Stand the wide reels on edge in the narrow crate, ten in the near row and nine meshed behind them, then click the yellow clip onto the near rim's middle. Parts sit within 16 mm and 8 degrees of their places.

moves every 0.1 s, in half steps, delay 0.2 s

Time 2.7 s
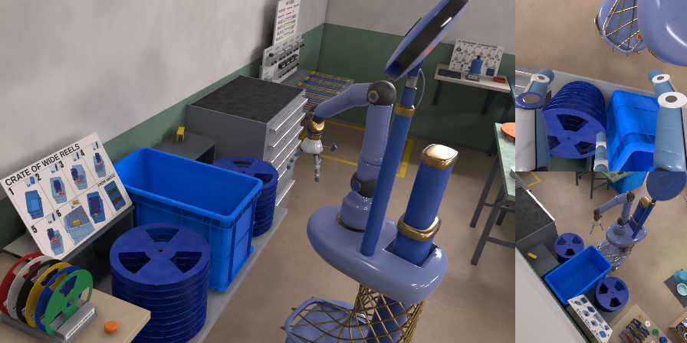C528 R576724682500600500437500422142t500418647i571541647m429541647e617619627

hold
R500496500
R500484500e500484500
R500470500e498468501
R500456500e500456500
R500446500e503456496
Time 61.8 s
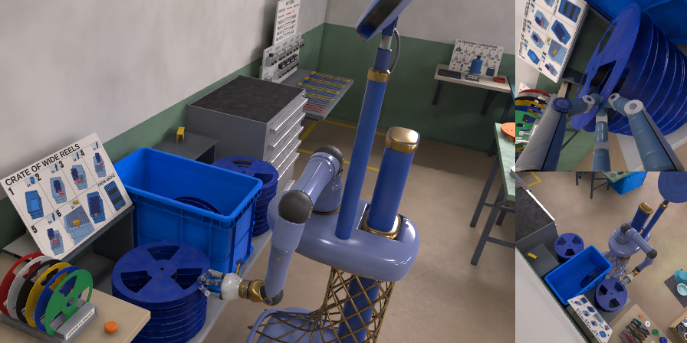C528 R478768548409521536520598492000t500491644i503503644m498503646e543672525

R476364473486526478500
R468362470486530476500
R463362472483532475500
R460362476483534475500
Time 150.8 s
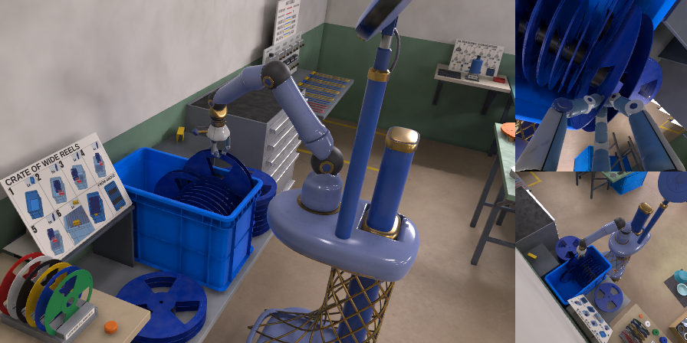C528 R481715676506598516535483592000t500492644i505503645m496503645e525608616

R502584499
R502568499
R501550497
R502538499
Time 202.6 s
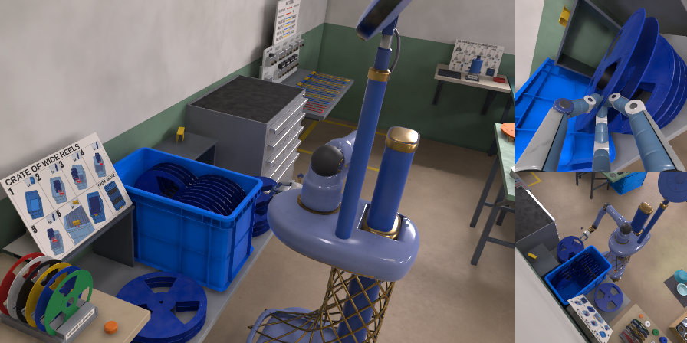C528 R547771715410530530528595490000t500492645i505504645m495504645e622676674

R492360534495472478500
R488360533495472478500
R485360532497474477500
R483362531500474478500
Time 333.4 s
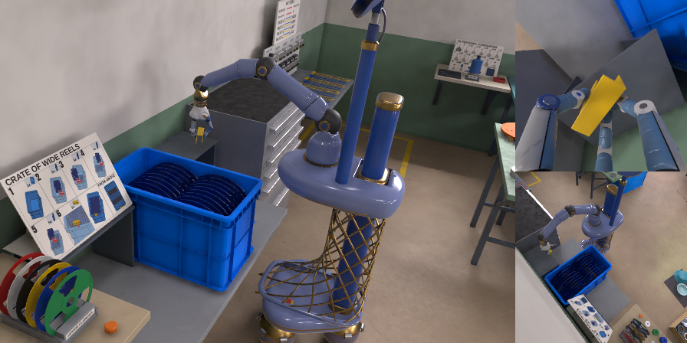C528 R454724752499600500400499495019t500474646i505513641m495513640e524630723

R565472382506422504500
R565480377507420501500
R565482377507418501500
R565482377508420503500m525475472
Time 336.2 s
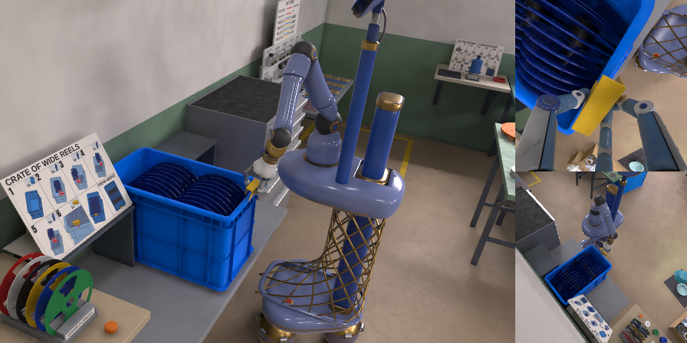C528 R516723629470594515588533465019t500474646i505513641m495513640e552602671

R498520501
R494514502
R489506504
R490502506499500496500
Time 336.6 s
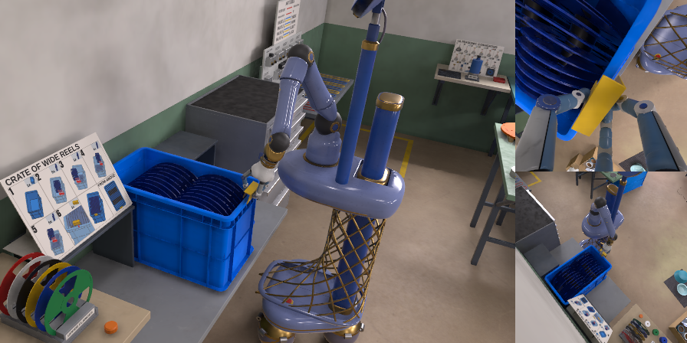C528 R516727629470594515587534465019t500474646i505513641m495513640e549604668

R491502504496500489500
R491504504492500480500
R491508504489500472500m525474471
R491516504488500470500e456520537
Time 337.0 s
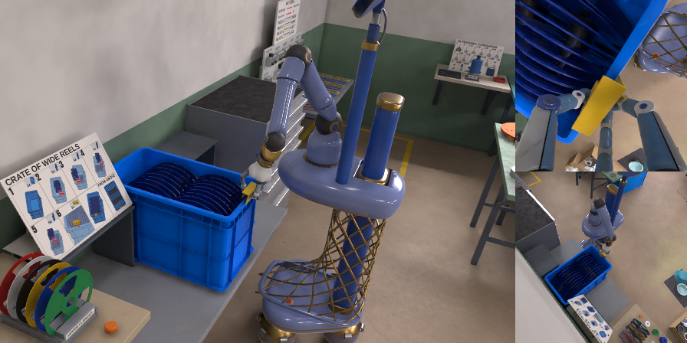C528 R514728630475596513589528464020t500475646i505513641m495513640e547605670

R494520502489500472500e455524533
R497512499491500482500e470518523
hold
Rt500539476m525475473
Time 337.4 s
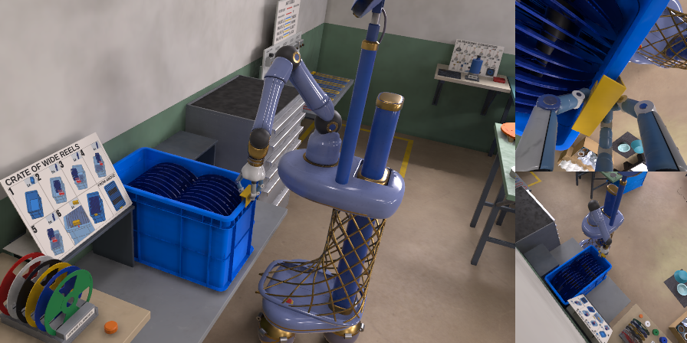C528 R513731630495600506592507463019t500475646i505513641m495513640e539608677

hold
R503502501
R503510501500498500500
R503520503500496500500
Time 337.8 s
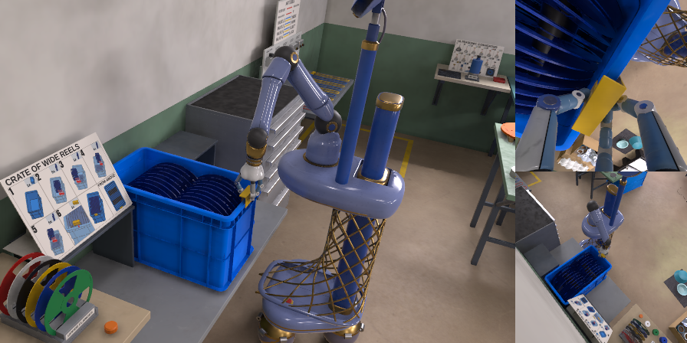C528 R513732630496600505593506463019t500475646i505513641m495513640e537609678

R503524501
R502522499t500539475i474475471
R502520499
R502518499
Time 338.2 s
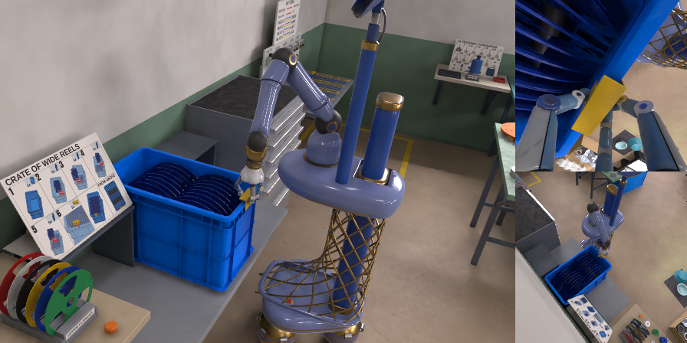C528 R513735631496600505593506464019t500475646i505513641m495513640e536611677

R502518499
R502518499
hold
hold
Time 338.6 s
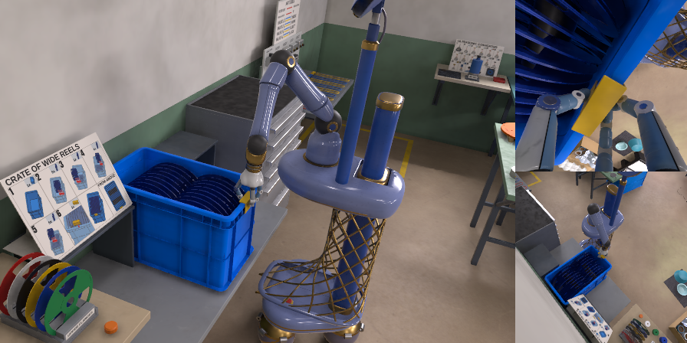C528 R513738631495600504593506464019t500475646i505513641m495513640e534612676

R503514501i475475472
hold
hold
R503516501
R503518501
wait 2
R503508501
R503500501
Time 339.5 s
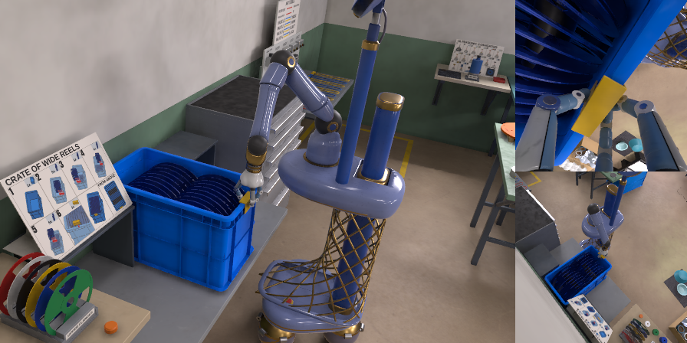C528 R513739631495600504593506464019t500475646i505513641m495513640e534613675

R503494501
R503492501
hold
hold
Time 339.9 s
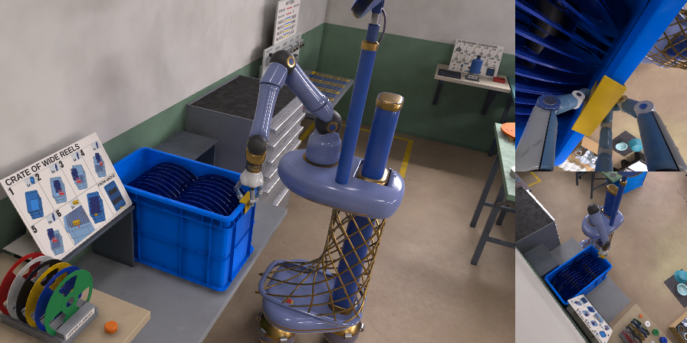C528 R513738631495600505593506464019t500475646i505513641m495513641e534613676

R503496501t500534479i476480476m523480477
R503498501t500514493i495492494m505492495
Rt500487500i522508505m478508505
Rt500477501i533515506m466515506
R502494499t500475501i537517505m462517505
R500488500t500485501i524507502m475507502
R500472500t500496500i510499500m490499500
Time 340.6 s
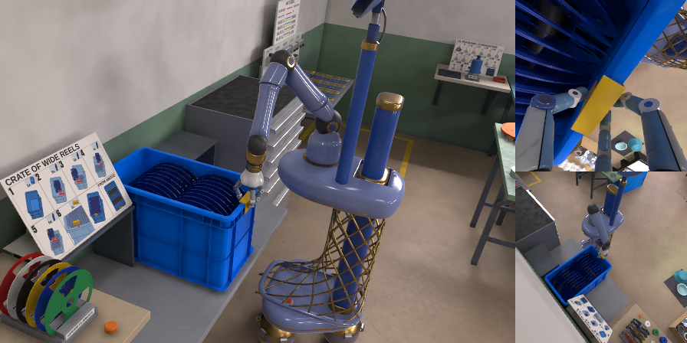C528 R513738631496600504593506464043t500465646i520518645m481518645e534612676

R500452500t500501500
R500428500m501498500
R500414500t500501500
R500412500
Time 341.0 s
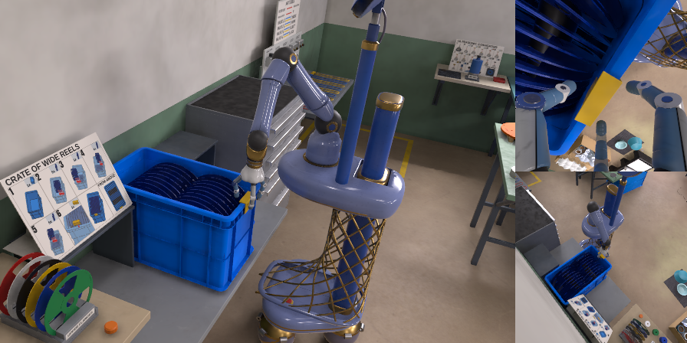C528 R514732631496600504593506464082t500451647i542525647m457525647e537609678

R500418500
R500432500
R500448500
R500472500
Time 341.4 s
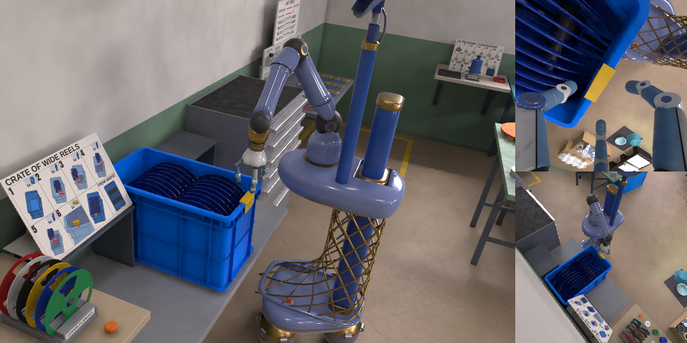C528 R514715631495600504593506464081t500452647i542524647m458524647e546602684

hold
hold
hold
hold
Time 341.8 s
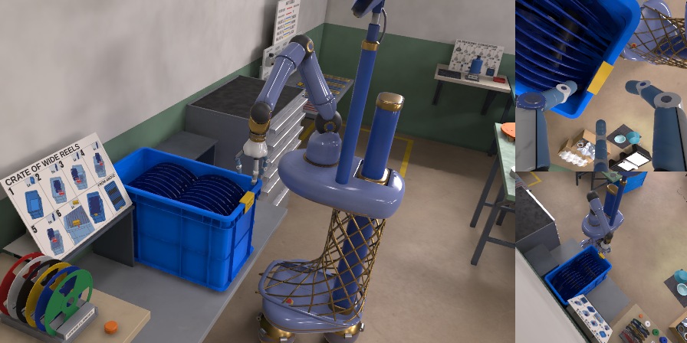C528 R514708631496600504593506464081t500452647i542524647m458524647e550599686

hold
hold
R500498500
hold
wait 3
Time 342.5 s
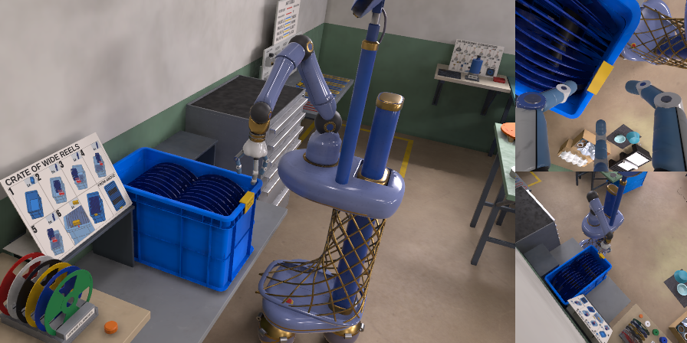C528 R514708631496600504593505464081t500452647i542524647m458524647e550599686

hold
hold
hold
hold
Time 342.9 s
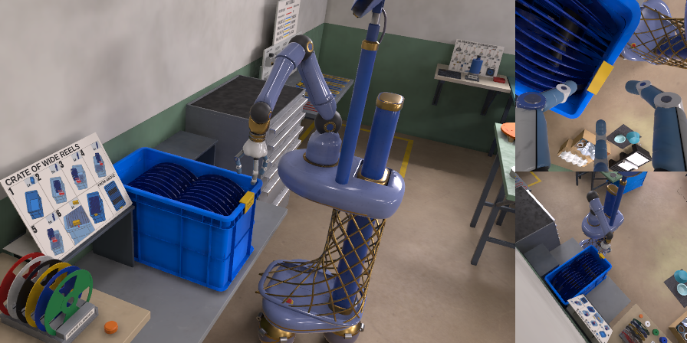C528 R514708631496600504593505464081t500452647i542524647m458524647e550599686

hold
hold
hold
hold
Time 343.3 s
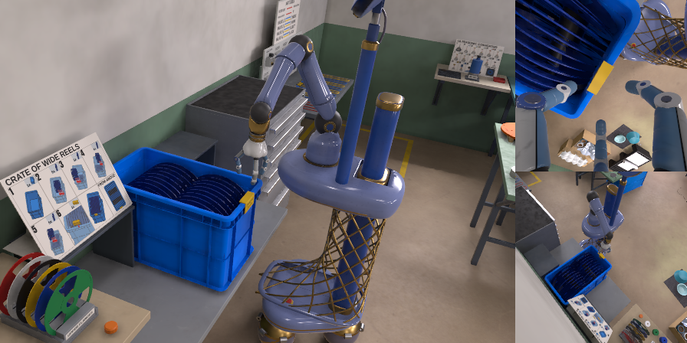C528 R514708631496600504593505464081t500452647i542524647m458524647e550599686

done
